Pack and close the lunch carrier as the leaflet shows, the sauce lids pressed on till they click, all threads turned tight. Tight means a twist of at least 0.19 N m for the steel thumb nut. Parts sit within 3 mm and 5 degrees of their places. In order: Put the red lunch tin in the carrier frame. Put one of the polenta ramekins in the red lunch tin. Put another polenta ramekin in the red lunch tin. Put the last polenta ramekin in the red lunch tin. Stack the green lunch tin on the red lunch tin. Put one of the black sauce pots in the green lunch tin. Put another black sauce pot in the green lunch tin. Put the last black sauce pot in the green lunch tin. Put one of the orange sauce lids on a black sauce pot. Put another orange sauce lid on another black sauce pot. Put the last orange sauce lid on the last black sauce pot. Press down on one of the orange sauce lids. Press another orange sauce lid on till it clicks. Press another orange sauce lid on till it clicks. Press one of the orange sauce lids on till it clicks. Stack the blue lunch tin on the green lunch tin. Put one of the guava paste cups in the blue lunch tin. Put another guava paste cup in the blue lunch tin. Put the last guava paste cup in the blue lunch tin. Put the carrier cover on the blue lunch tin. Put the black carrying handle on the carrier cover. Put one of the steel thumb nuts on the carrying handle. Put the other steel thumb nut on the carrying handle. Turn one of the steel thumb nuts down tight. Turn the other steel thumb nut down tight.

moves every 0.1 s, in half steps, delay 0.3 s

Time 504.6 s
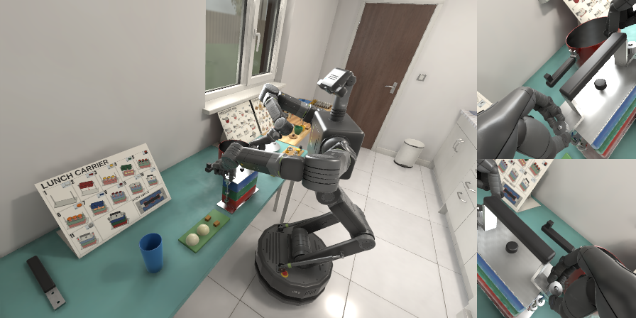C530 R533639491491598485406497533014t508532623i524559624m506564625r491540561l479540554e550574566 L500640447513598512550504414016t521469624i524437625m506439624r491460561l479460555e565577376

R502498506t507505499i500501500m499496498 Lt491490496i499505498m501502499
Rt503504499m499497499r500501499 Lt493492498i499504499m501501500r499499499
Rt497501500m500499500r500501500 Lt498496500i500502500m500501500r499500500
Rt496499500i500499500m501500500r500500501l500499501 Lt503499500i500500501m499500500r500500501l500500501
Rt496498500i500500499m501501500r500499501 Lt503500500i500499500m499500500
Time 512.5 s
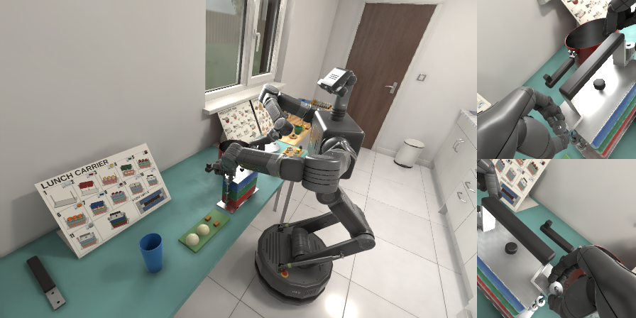C530 R533640491491598485406497535015t510532623i524559624m507565625r490540560l479540554e550575567 L500640447513598512549504413017t518469624i524436626m506438624r491460560l479460554e566577375

Rt511516495i499497499m500490496 Lt496484495i499509497m500504499r500499499
Rt512514496i499497499r500501499l500501499 Lr500499499l500499499
R499498506t505507498i499498499m500495498 L502496503t498492498i499504499m500502499
R499498506t498501500i500499500m499500500r500499500l500500501 L504496502500500500500t501500500i499500500m500499500r500500501l500500501
R499498506499478498500t498500500i500501500m499502500r500499501 Lt500501500i500499500r500501501
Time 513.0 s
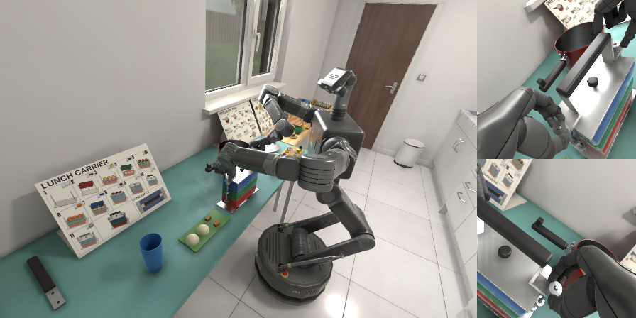C530 R533639491489598486410496543016t511531623i524561624m506565625r490541557l478541551e549575563 L500640447514598510541504409017t517469624i524437625m506438624r490459557l478459552e563578377

R498498504499438498500t499500500 Lt500502500i500498500m500498500
R499498506500420500500t500500499i500502500m500503500 L504498505t499502500i500498500m500498500
R500498507501428502500t500500499i500503500m500504500 Lt500503500i500497500m500497500
R501498504498452501500t499499499i500503500 Lt500503500i500497500m500497500
R502498499498478501500m500501500
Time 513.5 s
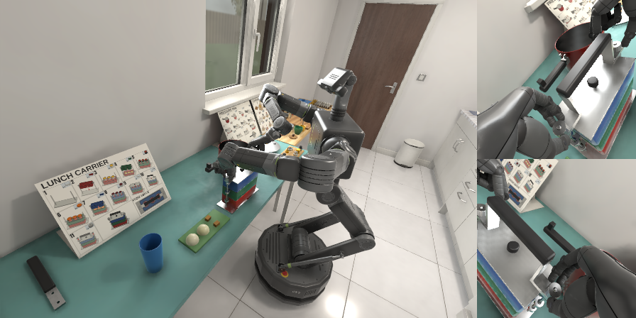C530 R532639492495598483401497510022t511527624i524562624m506566625r490541557l478541552e552575575 L501639447514598511541504409022t518472624i524435625m506436624r490460558l478459552e564578377

Li500498500r500500501l500501500
Lt499501500m500499501r500500503l500500502
Lt498501500m500498501r500501504l501502505
hold
Lr500500502l500500503
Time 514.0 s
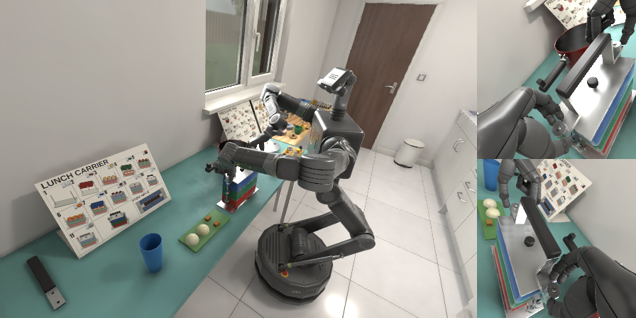C530 R532639492498598483401496488026t510525623i524565624m506568625r490541557l478541552e554577581 L501640447514598511541504409027t518475624i524431626m506433624r490460558l478459553e564578377

R502498503t501499500i500501500m500501500r500500502l500500501 L502496503r500500502l500500502
Rt503499501i500503501r500500504l501498503 Lt499500500r500500502
Rt504499501l500499503 Lm501500500r500500502
Rt504499501i500503501m501500500 Lr500500502l501500501
Rr500500504l501499503
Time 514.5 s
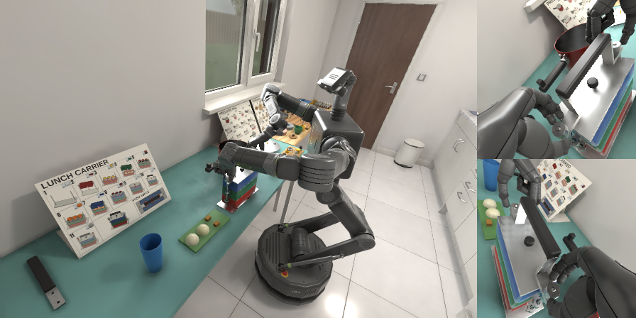C530 R532639492498598482401496489027t510525623i524565624m506569625r490541558l478541553e554577581 L501639447514598510541504409029t516475624i524431626m506431625r490460563l478460558e564578377

Rt502502500i500498500m501498500r500500505l501499504
Rt501505500i500495500m500496500 Lr500499501l500500501
hold
R503498500500502500500t500501500i500496500m500496500
Rt500504499m500499499
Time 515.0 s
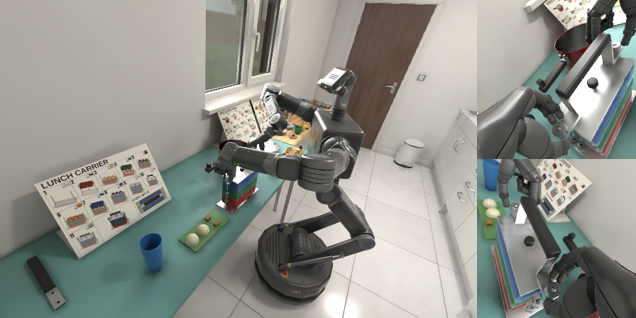C530 R532639492498598482401496489026t515526624i524566625m507567625r490540565l479539559e554577581 L501639447514598510541504409029t515475624i524431626m507431625r490460565l479461559e564578377

R501498502500502500500t502516495i499493497m499494497r500500498l500501499
R501498502500506500500t504531488i498486494m499488494r500500497l501500497
R501498502500524500500t505540481i497482492m499484492e493486470
R501496502500544500500t505538482m500485493r500500497l501501497
R501496502500556500500t505538482i497482493m499483493r500500497l501500497
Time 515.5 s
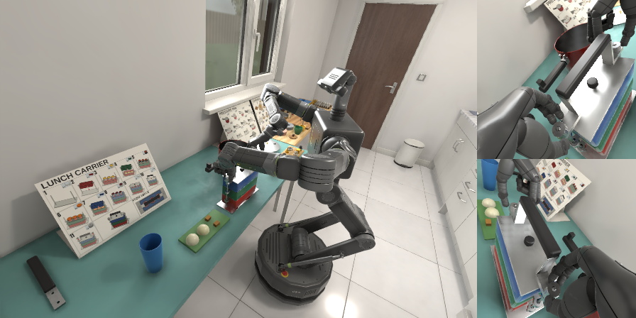C530 R533640492498598483400497491017t515529623i523561624m506562623r490541564l479539558e553577581 L501639447514598510541504409029t515475624i524431626m507431625r490460566l479461560e564578377

R502496503500560500500t506536483
R501496504501550502500t508534485i498485494m499483493r500500497l500500498
R501498504501536502500t510528489i498487496m501487495l500500498
R502498506501520502500t511522492i498491497m501490496r500501497
Rt512517495i498494498m500492497l500501498
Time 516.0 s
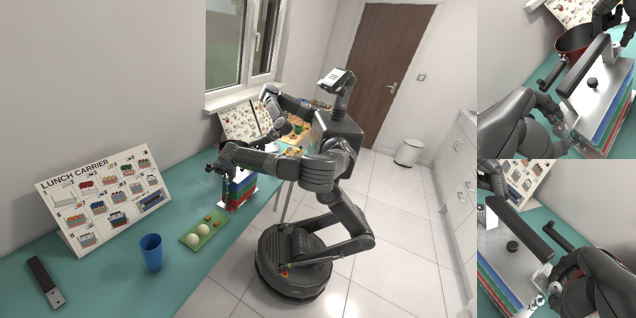C530 R533639491491598485406497534014t509532623i524559624m505563624r491540560l479539554e550574566 L501639447514598511541504409029t515475624i524431626m507431625r490460566l479461560e564578377

R501498504500502500500t512512497i498496498m499494497r499501498
Rt512508499i498498499m499496498r499501498
Rt507505499i499499499m500497499 Lt500501500i500499500m500498500
R500498503500502500500t500503499i500499500m500499500r501500500
Rt495501499i501499500m501501500r501499501
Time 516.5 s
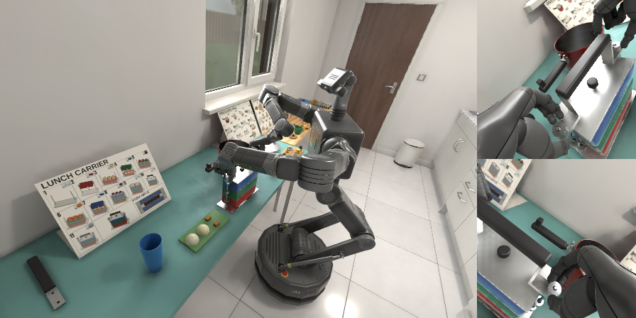C530 R533639492490598486410496542016t511530623i524560625m506564624r490541557l479540552e549574563 L501639448514598510541504409029t515475624i524431626m507431625r490460566l479461560e563578377

R502498503t494501499i501501500m500502500
R502498503500498500500t496500499i500502500m500503500
Rt498499499i500503500m500503500
R501496502498500501500t500495500i500507500m500506500r500500502l500499502 L502496503
R503488500t503495501i500507501m500504501l500499503 L504486502
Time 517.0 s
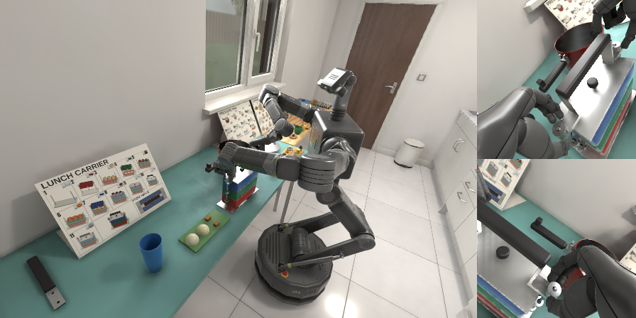C530 R532639492490599486410497543020t511528623i525562625m506565624r491541557l479540551e549574564 L501639447514598510541504409032t515476624i524430626m507429625r490460566l479461560e564578377

R504478499501500502500t504496501i499506500r499501504 L504476502
R507468500t504499501r499500504l500499505 L503468500501500502500
R508462501i499501500 L502462499
R520458510 L498454491
R534456519r500500502l501500502 L495446479
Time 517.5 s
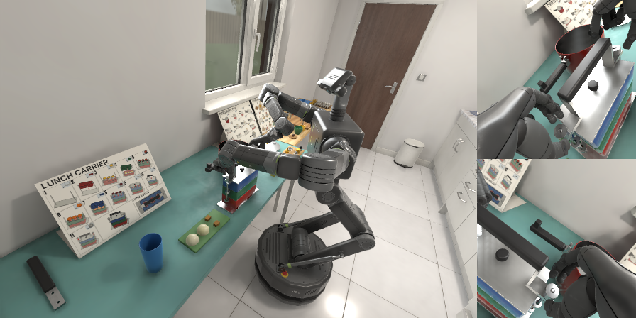C530 R533637492489598486410496543032t513523624i524569625m506570625r490541560l479539554e550573564 L501636448514598511541504409032t515476624i524430626m507429625r490460566l479461560e564577377

R550454530r500500502e524454522 L492444462
R563454535r500500502e534438522 L494442448
R569454536r500500502l500501501e538436524 L524450445
R565460534e542436524 L556462451
R554468530r500499501e539448519 L576478464
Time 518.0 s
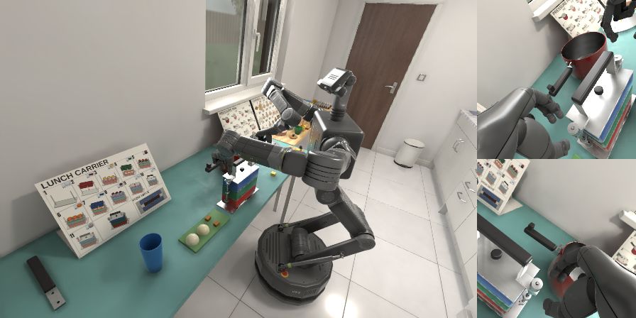C530 R542624497489598486410495543032t515523624i524570625m506570625r490541565l479539559e555561568 L499622440514598511541505409032t515476624i524430626m507429625r490460566l479461560e568575375

R541476522 L575488477
R523486515 L563494488
L547496493
L526498498
hold
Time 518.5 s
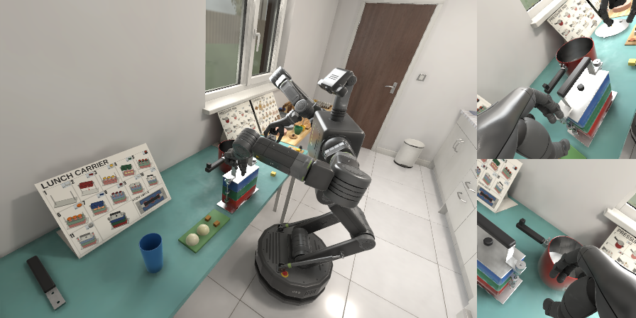C530 R555617503488598486410495543032t515523624i524570625m506570625r490540566l479539560e563551573 L516617430513599511541505409032t515476624i524430626m507429625r490460566l479461560e583581365

hold
hold
hold
hold
L500498500
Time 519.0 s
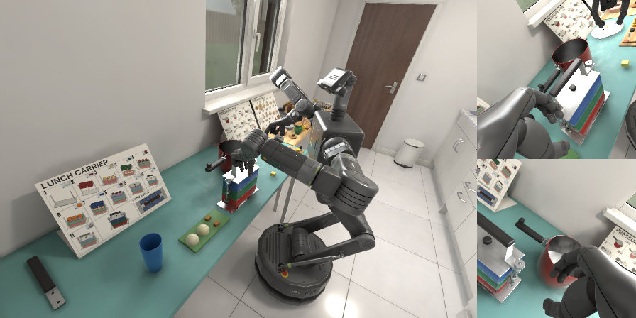C530 R555617504489598486410496543032t515523624i524570625m506570625r490540566l479539560e563551573 L519617430513598511541505409032t515476624i524430626m507429625r490460566l479461560e585583364

hold
hold
hold
hold
hold
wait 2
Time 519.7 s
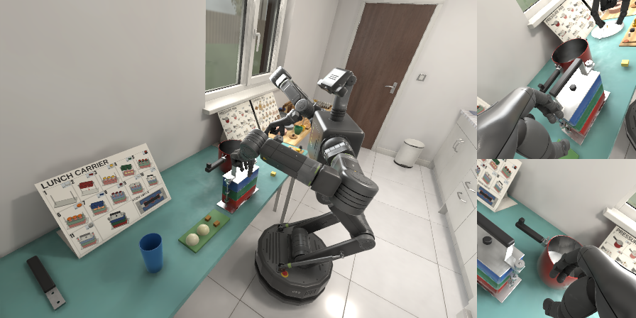C530 R555617504489598486410496543032t515523624i524570625m506570625r490540566l479539560e563551573 L519617430514598511541505409032t515476624i524430626m507429625r490460566l479461560e585583364

hold
hold
hold
hold
hold
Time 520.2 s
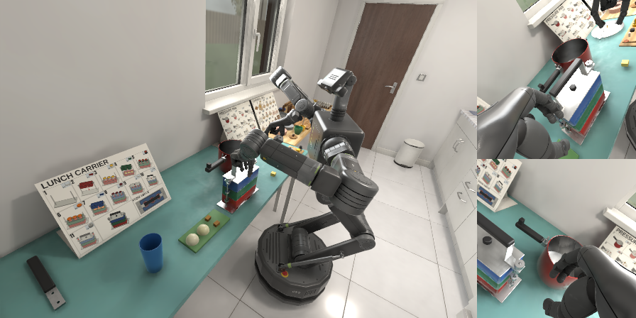C530 R555617504489598486410496543032t515523624i524570625m506570625r490540566l479539560e563551573 L519617430514598511541505409032t515476624i524430626m507429625r490460566l479461560e585583364

done
